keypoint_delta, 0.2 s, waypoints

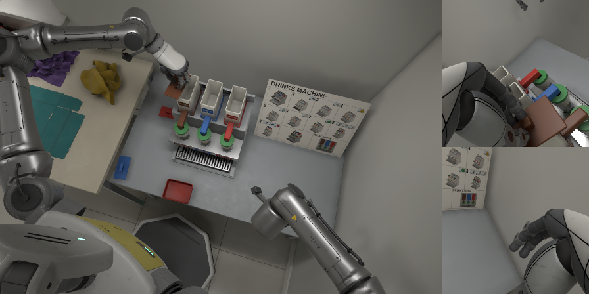R 216 929 115, 0 100 0, 93 0 36, 66, tips 12 9 134, 26 92 136, 7 92 135, -11 43 71. L -154 850 537, 0 100 -1, -90 0 43, 9, tips 16 -36 134, 25 -62 136, 7 -61 135, -11 -47 60. Base. Camera 1271, 0 94 33, 100 0 0

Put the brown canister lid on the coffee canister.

R501500500495501499503501502t500499500i500500500m500500500r500500500 L519507519510500496495500508t499486496i499507498m499507497r500501500 B500500500
